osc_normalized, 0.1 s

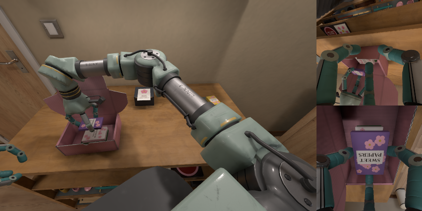R 550 19 116, -1 0 -100, -56 83 0, 66, tips 0 -39 146, 38 21 146, -35 20 146. L 442 230 150, 3 -42 -91, 28 87 -40, 38, tips 0 27 147, 23 -13 146, -23 -14 147. Base. Head -33 42. Camera 97 -43 530, 62 -41 -67, -55 -84 0

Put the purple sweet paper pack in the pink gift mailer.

[0.000, 0.000, 0.000, 0.000, 0.000, 0.000, 0.28, 0.000, 0.000, 0.000, 0.000, 0.000, 0.000, 0.000, 0.000, 0.000, 0.000, 0.000, 0.000, 0.000, 0.000, 0.000, 0.46, 0.000, 0.000, 0.000, 0.000, 0.000, 0.000, 0.000, 0.000, 0.000, 0.000, 0.000, 0.000, 0.000, 0.000]
